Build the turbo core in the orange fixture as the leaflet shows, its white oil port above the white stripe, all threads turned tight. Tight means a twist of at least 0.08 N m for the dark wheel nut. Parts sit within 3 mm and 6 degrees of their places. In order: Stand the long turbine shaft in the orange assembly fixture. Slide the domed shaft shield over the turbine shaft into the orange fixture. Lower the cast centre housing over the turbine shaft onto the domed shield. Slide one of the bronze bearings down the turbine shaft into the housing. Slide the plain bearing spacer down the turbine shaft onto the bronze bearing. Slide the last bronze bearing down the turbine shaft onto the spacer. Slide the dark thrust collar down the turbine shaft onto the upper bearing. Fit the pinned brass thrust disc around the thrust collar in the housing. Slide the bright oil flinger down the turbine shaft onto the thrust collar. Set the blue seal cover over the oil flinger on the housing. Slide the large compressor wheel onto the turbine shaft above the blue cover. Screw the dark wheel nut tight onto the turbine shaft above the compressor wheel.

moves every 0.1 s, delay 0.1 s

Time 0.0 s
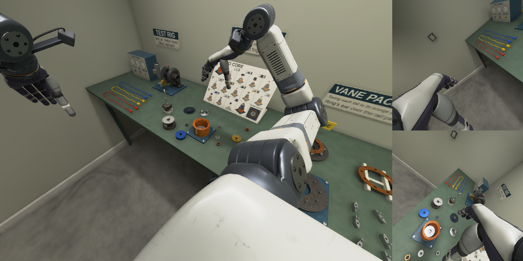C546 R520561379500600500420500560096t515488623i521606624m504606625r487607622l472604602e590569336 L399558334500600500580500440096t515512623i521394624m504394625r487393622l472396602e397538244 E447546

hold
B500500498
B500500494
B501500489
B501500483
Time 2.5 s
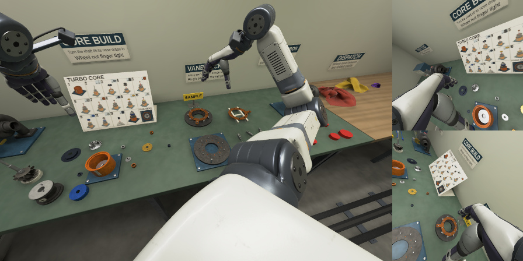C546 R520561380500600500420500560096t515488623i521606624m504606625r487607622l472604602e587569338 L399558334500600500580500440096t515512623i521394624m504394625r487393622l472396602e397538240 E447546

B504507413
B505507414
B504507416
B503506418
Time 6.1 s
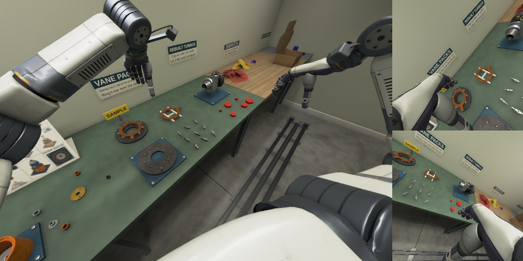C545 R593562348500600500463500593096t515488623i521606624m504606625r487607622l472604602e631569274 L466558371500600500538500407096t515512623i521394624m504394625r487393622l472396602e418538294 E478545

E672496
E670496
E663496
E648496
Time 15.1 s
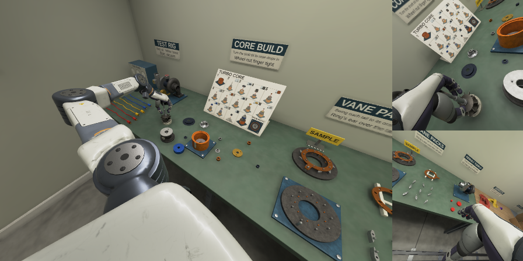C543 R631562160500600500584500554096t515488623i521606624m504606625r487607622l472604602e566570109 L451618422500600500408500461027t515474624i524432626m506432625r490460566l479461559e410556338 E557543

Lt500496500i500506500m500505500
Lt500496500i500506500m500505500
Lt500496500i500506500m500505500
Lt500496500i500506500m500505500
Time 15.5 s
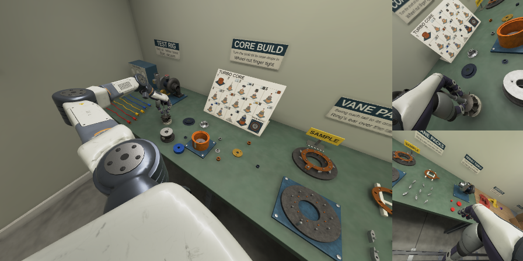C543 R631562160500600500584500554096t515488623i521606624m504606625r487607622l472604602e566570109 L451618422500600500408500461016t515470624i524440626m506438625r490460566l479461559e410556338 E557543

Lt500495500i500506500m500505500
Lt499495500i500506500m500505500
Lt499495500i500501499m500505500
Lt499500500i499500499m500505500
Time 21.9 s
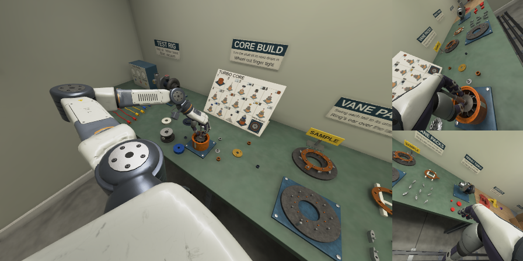C543 R631562160500600500584500554096t515488623i521606624m504606625r487607622l472604602e566570109 L505617370505600499401505512019t515470624i525437626m506435625r490459561l479460555e410552338 E557543

Li499497500r500500502l500500502
hold
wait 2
L500495500
L500486500
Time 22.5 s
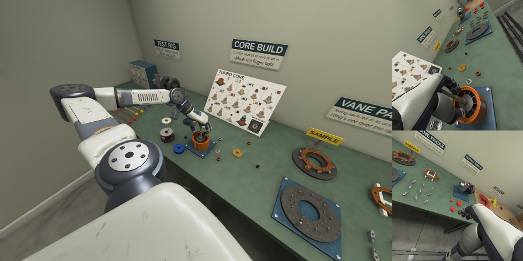C543 R631562160500600500584500554096t515488623i521606624m504606625r487607622l472604602e566570109 L505617370504600499401505512035t515478625i524428626m506428626r490460566l479461559e410552338 E557543

L500475500
L500465500e496503496
L500461500e498504497
L500461500
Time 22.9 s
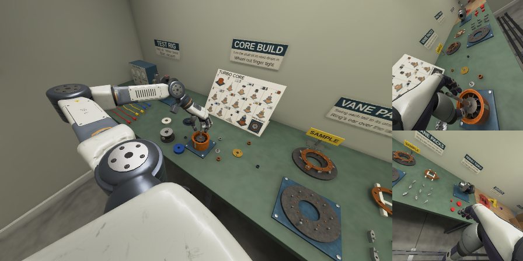C543 R631562160500600500584500554096t515488623i521606624m504606625r487607622l472604602e566570109 L505607370505600499401505512035t515478625i524428626m506428626r490460566l479461559e409552337 E557543

L500469500
L500479500
L500488500
hold
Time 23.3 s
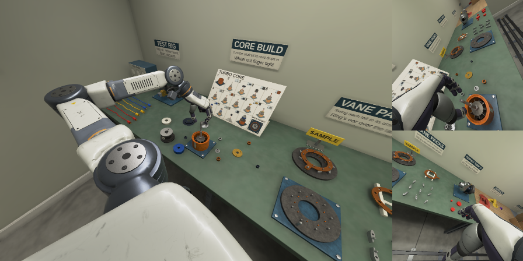C543 R631562160500600500584500554096t515488623i521606624m504606625r487607622l472604602e566570109 L505594370505600499401505512035t515478625i524428626m506428626r490460566l479461559e409553337 E557543

L500499501
hold
hold
hold
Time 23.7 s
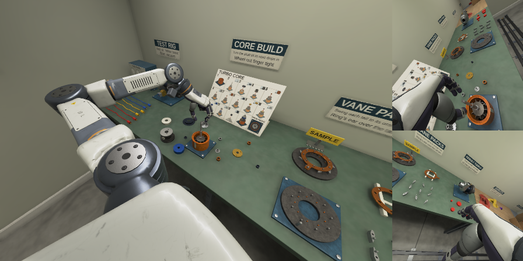C543 R631562160500600500584500554096t515488623i521606624m504606625r487607622l472604602e566570109 L505593370505600499401505512035t515478625i524428626m506428626r490460566l479461559e409553337 E557543

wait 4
L498496507t500510500i500489500m500489500
L495492515t500518500i500482500m500482500
L491495528
L487503539
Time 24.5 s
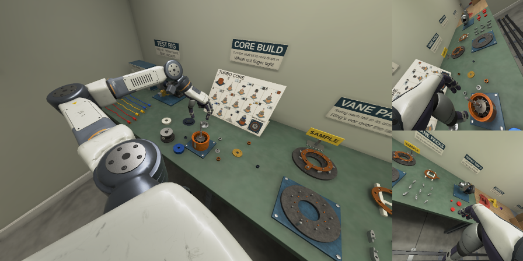C543 R631562160500600500584500554096t515488623i521606624m504606625r487607622l472604602e566570109 L504591374505600499401505512059t515490625i524416626m506415626r490460566l479461559e410553338 E557543

L484511548500500501500
L482517550
L483522549
L483526548501500501500
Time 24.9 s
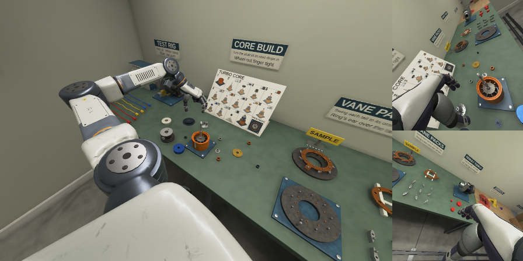C543 R631562160500600500584500554096t515488623i521606624m504606625r487607622l472604602e566570109 L497596394504600499401504512071t515497625i524411626m506410626r490460566l479461559e414553342 E557543

L484529546
L485533543
L487539539500499501500
L489543534501499502500
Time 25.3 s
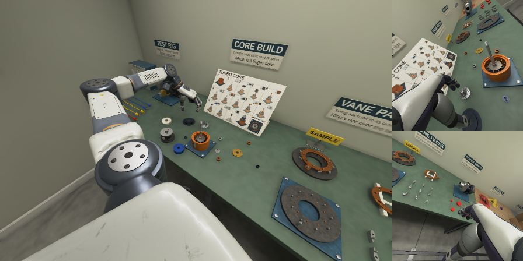C543 R631562160500600500584500554096t515488623i521606624m504606625r487607622l472604602e566570109 L491609413504600499401504512071t515497625i524411626m506410626r490460566l479461559e423553350 E557543

L491545526
L493545518
L496538510
L498529504
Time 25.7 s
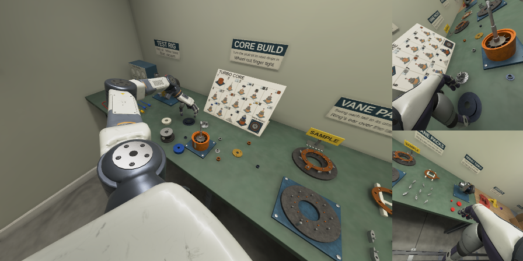C543 R631562160500600500584500554096t515488623i521606624m504606625r487607622l472604602e566570109 L487629423502600499401502512071t515497625i524411626m506410626r490460566l479461559e436557357 E557543

L500517501
L500509500
L500504500
hold
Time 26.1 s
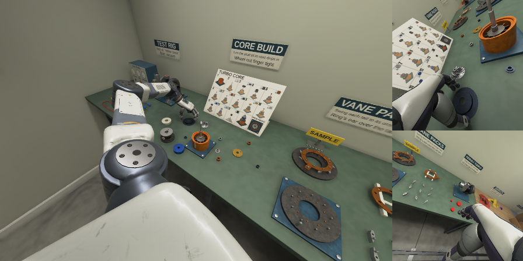C543 R631562160500600500584500554096t515488623i521606624m504606625r487607622l472604602e566570109 L487634423502600500401502512071t515497625i524411626m506410626r490460566l479461559e438558358 E557543

hold
L501506500
L501512500
L501513500
L501508501
